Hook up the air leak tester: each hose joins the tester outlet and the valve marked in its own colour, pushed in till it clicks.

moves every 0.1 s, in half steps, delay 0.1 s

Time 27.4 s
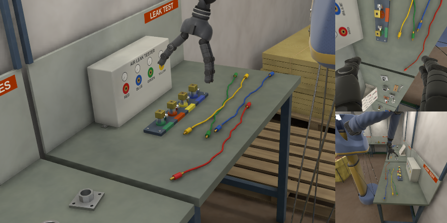C526 R505647630467593485586523454152t500408677i515590678m485590678e549495724

R497504507502500498500t500512500i500488500m500488500e516526524
R495514509501500494500t500511500i500489500m500489500e517544530
R495526509501502494500t500509499i500490499m500490499e513560528
R497540505503502493500t500507499i500489499m500489499e501572520
R500546498503502491500t500506500i500489500m500489500e496578515
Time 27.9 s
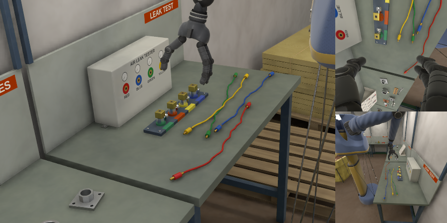C526 R504652633471595486586520454130t500422677i515575678m485575678e551503728

R499548496503502491500t500506500i500488500m500488500e496580513
R499548496503500491500t500507500i500487500m500487500e500580514
R502548498503500493500t500508500i500488500m500488500e502580512
R502548498503502493500t500508500i500488500m500488500e501576508
R500548498503502493500t500509500i500488499m500488499
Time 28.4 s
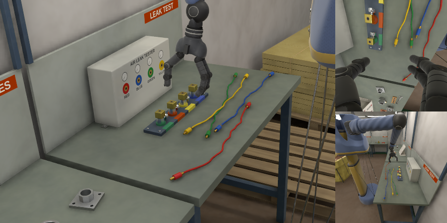C526 R504666633479597489587514453101t500433677i515556678m485556678e549523730

R500548498503500491500t500509500i500488494m500488494e495556497
R499548496503500491500t500510500i500488489m500488489
R502548498503502491500t500510500i500487484m500487484
R500546500505500493500t500510500i500489488m500489488
R500546498505500493500t500512492i500489493m500489493
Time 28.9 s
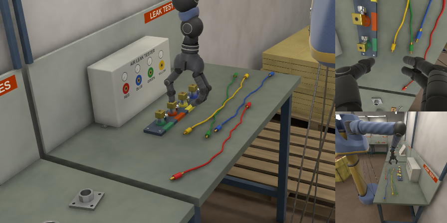C526 R503680633487599491588507453065t500447677i515536664m485536664e546537728

R502548498503500491500t500512487i500490498m500490498
R500548498503500491500t500512483i500494499m500494499
R500546498503500493500t500511489i500495500m500495500e483526483
R500540498503502493500t500509494i500497500m500497500e483524481
R502530498t500507499e490520488
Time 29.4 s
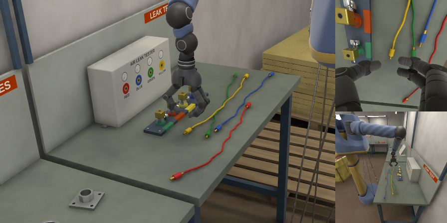C526 R503693634495600494588502453035t500467659i515525660m485525660e540546722

R502518498502500498500t500505500
R500508500t500505500
Ri500499499m500499499
R502496498t500504499i500498499m500498499
Rt500500499i500499500m500499500
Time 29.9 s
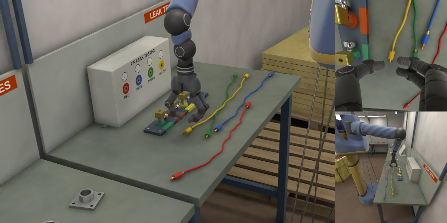C526 R503698634497600495588500453026t500474659i515523660m485523660e538549720

Rt500501500i500501500m500501500
hold
R502506500
R505520503
R510534509
R510548512500502498500e524556512
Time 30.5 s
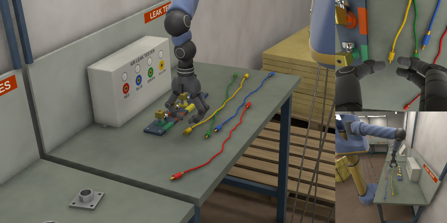C526 R503700634497600495588500453025t500476658i515523660m485523660e538550720

R510550510e533568517
R509542507
R506528501
R502516498
R499506496
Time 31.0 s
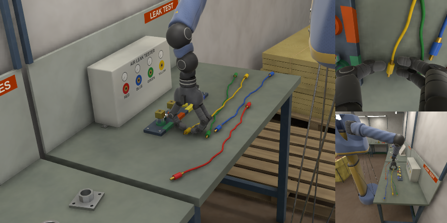C526 R505711637498600494588499452025t500476658i515523660m485523660e543562722

Ri500500501
Rt500499501i500500502
hold
hold
Rt500504501i500496502m500496501
Ri500496501
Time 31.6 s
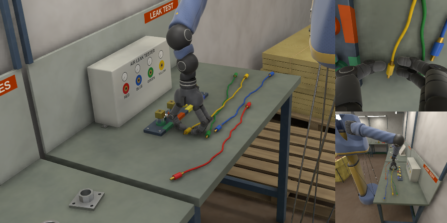C526 R505712637498600495588499452024t500476658i515523659m485523660e543562721

Rm500495500
Rt500503500i500496501m500494500
R502500498t500503500i500496501m500495500
Ri500496501m500495500
Rt500503500i500496501m500495500
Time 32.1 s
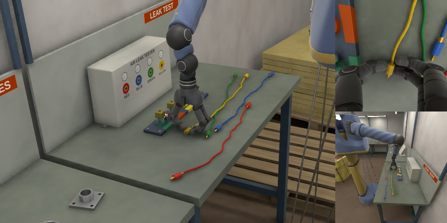C526 R505712637498600495588499452013t500481658i515518659m485516661e543562721

Rt500498500i500496500m500500499
Ri500499501
Rt500504498i500497499m500495498
Rt500510495i500494497m500491496
Rt500513494i500491496m500488495
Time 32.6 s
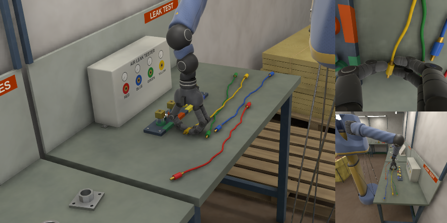C526 R505712637498600495588499452011t500481658i515515659m485514660e543562721

Rt500512494
hold
R502496498
R502492498m500489495
R500480500500502502500t500512494i500491496
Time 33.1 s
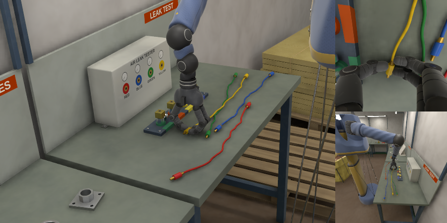C526 R505712637498600494588499452008t500483658i515514659m485513660e543562722

R499458508500510502500
R499434518500522500500
R499412529500534500500e526446534
R496398537500542500500
R493390540500546500500
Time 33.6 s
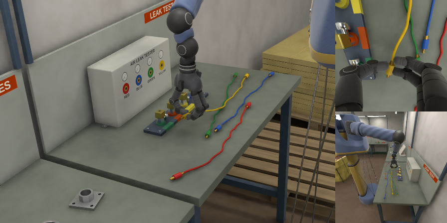C526 R505696642495600495577500436008t500483658i515514659m485513660e547554728

R494390546502548500500
R495404554502548498500e545442539
R497424565502550498500e551450540
R498450585500550500500e569466545
R499472604502548500500
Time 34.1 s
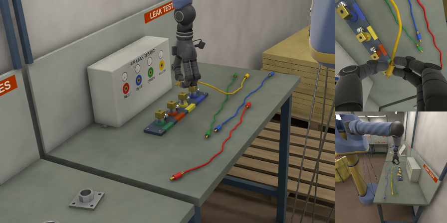C526 R503671658493600498540500408008t500483658i515514659m485513660e560539739

R503484613502548500500
R501488613502548500500
R499490616502548500500e573496536
R501490613502548500500e568494531
R500492608502546502500e561498524
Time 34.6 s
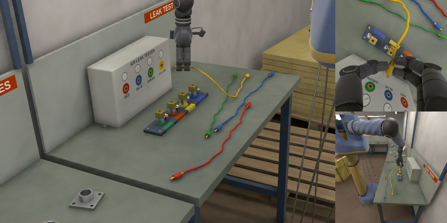C526 R503668687493600500500500400008t500483658i515514659m485513660e581535750

R495498600502540502500e543500515
R487516579502530500500
R477530557502520500500
R470542538
R469546521
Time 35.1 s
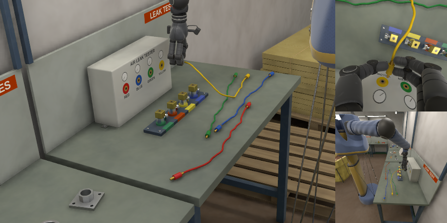C526 R500672713494600503466501406008t500483658i515514659m485513660e590536754

R477536510
R487520506
R496508501
hold
hold
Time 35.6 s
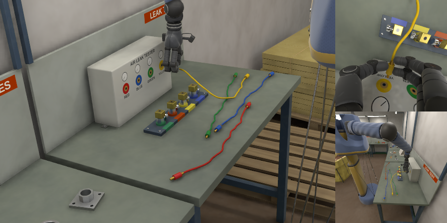C526 R495680716494600503466501406008t500483658i515514659m485513660e586541752

hold
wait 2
R500496498
R499494496
hold
hold
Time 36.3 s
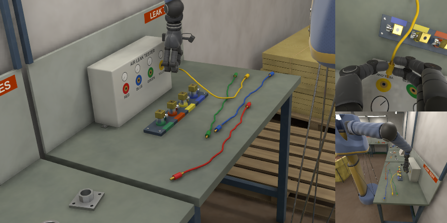C526 R495680716494600504467501406008t500483658i515514659m485513660e586541752

R500496500
R495496505
R488494512
R484492515500502498500e485496494
R484494515e483498493
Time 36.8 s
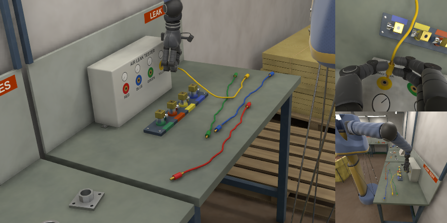C526 R493680717494600504467501406008t500483658i515514659m485513660e585541752

R484498511e487502494
R487500508
R491500506
R492496503
R494496501
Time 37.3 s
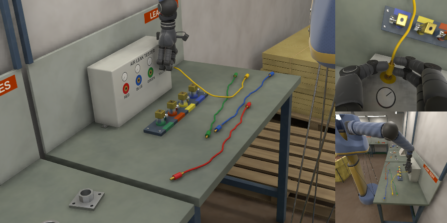C526 R489680721495600503466501406008t500483658i515514659m485513660e582540751

hold
hold
hold
R492496503
R483496509
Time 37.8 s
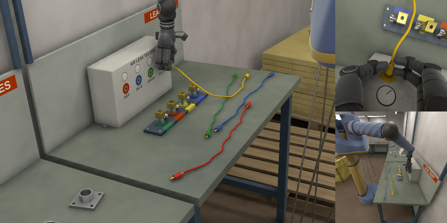C526 R488680721495600503466501406008t500483658i515514659m485513660e581540750

R478496512
R476496512
R478496512
R482496511
R494498503
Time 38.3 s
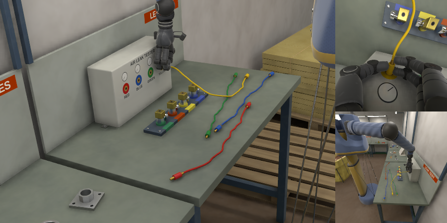C526 R487679722494600504465502406008t500484658i515515659m485514660e580541750

R506498497
R507498495
hold
R503496495
hold
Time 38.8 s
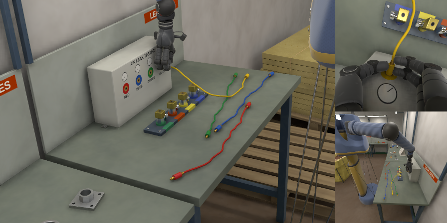C526 R487680722494600504466501406008t500484658i515515659m485514660e581541750

hold
R502496498t500510494i500491496m500489495
Rt500504497i500497498m500496497
R502498498t500495500i500505500m500505499
Rt500492502i500508501m500509500
R502496498t500492502i500509501m500510500
R502492498t500493502i500505501m500506501
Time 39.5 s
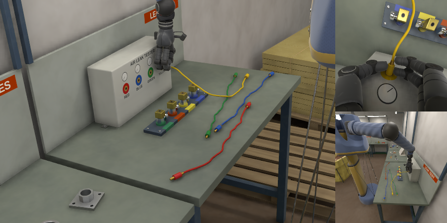C526 R487680722495600503466501406016t500480658i515518659m485518660e581541750

R504484497i500502500m500502500
R505474495t500498500e502484502
R511454496500504500500t500500499
R518434501500508500500t500502499
R536418508500516500500
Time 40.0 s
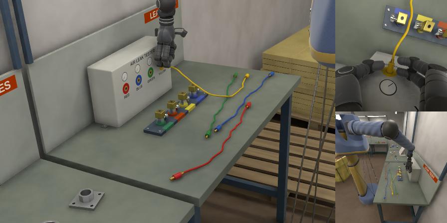C526 R488674722494600504465501406027t500473660i515523660m485523660e583537751

R549410514500526500500
R566418521500530500500
R580434529500534500500e588476526
R595462535500534500500e593488523
R606482539500534500500e607500522
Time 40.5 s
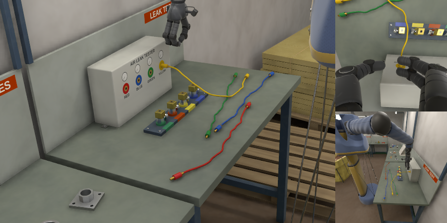C526 R503654727494600505444501417026t500475659i515523660m485523660e603529758

R612494540500534500500
R615496541500536500500
R615498541502534500500
R614496539502534500500
R612496540500534500500
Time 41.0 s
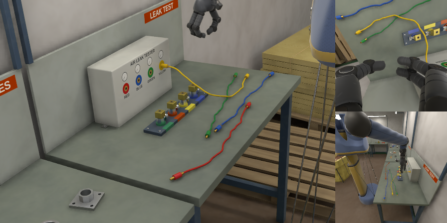C526 R533652739495600507420500440026t500475659i515523660m485523660e635531762

R610500540500534498500
R601510536502534498500
R589526532502534500500
R567550523502536500500
R547570514502536500500
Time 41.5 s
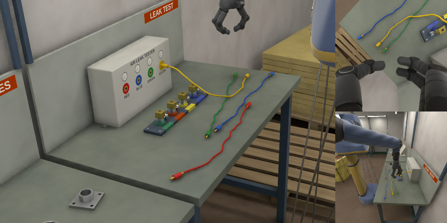C526 R561655749497600509405500468026t500475659i515523660m485523660e664535760

R534582510502534500500
R530588509502532502500
R532590509502534502500
R532586507502534502500
R530584507502532502500
